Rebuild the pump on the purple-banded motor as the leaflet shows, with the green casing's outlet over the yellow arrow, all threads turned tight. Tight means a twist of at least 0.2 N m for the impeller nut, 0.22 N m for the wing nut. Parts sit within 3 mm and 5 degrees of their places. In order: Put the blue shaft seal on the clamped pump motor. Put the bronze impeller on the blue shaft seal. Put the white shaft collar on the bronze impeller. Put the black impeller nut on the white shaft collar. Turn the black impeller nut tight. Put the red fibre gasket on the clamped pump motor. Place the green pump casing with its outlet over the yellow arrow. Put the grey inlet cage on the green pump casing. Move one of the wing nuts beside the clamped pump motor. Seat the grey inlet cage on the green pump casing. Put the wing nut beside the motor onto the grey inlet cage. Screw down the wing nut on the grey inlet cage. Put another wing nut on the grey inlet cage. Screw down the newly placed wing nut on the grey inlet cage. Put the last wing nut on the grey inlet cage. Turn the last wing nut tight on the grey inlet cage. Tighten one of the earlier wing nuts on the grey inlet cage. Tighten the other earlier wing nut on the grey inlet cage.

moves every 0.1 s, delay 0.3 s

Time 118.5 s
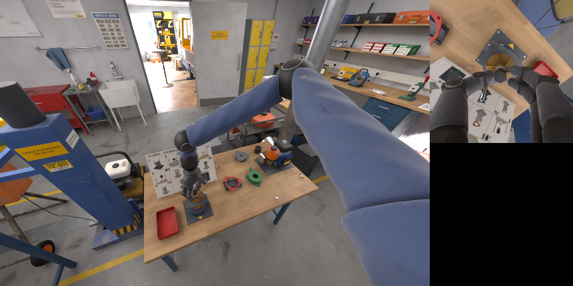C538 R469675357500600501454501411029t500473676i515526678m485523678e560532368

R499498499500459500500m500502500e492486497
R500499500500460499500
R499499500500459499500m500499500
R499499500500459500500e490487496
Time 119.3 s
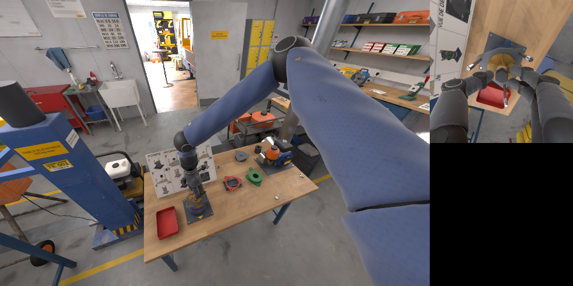C538 R469675357500600501570501428031t500473676i515526678m485526678e551518365

R500499500500460500500
R499499499500462500500e504504501
R499498499500476500500
R500500499500491500500e506508503
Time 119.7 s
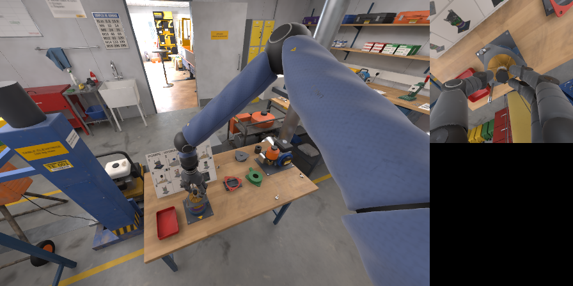C538 R469675357500600501598500482030t500473676i515525678m485526678e545512363

hold
Rm500503501
R499499499500499500500t500503500i500496500m500498501
R500499499500493500500t500504500m500497500
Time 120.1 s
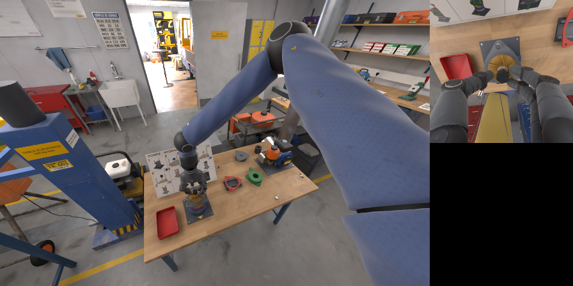C538 R469674357500600501598500519029t500473676i515525678m485523677e546512363

R500500499500487500500t500504500i500496500m500495500
R499499499500490500500t500504500i500496500m500495500
Rt500504500i500496500m500496500
Rt500499500i500496500m500501500
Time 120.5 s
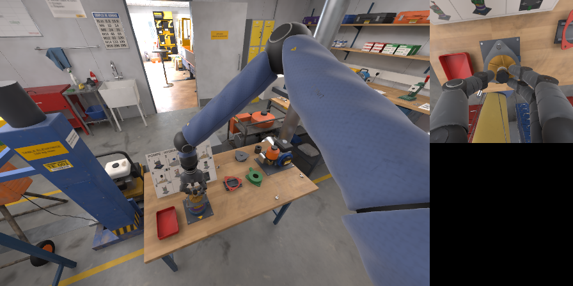C538 R470674357500600501597499523025t500475676i515523678m485522678e546512363

R499499499500503500500i500496500
R499499499500518500500i500499500
R499499499500534500500t500510497i500494498m500492498e511514505
R499500498500541500500t500518494i500489496m500486496
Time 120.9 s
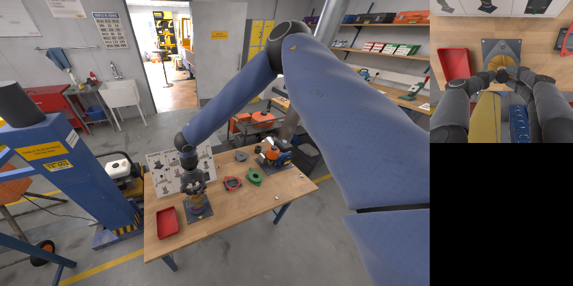C538 R470675357500600501595499532019t500478677i515519678m485519678e545511363

R499499498501542500500t500523490i500484493m500482493
R499499498501542500500t500524489i500482492m500482492e512516505
R498499498500540500500t500525488i500482492m500481492
R498499498500525500500
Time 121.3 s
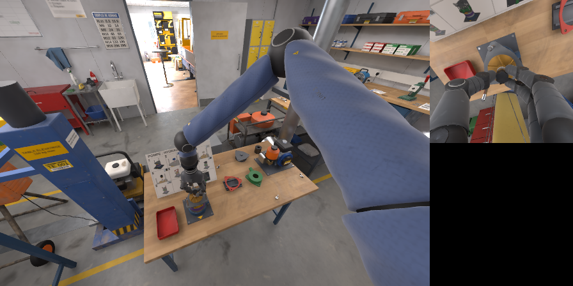C538 R470675357500600501600500498016t500479676i515517678m485518678e549516364

hold
hold
hold
R498498497500514500500e504504501
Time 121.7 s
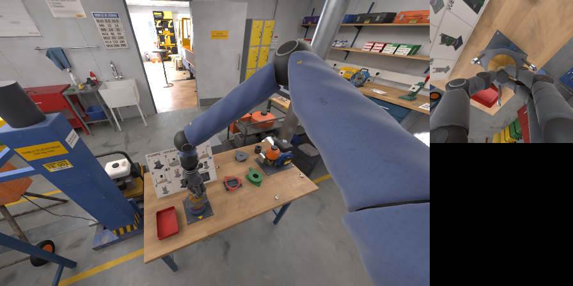C538 R469675357500600501581500441013t500480676i515516677m485516677e553522366

R498498497500528501500
R498498497500533501500
R498498497500534500500e507513503
R497498497500534500500
